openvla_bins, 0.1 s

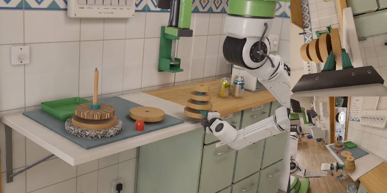R 272 89 1828, -26 -26 93, -7 96 25, 21. Base. Camera 586, 7 -96 -26

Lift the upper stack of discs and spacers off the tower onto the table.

128 133 129 128 128 128 0 128 128 128
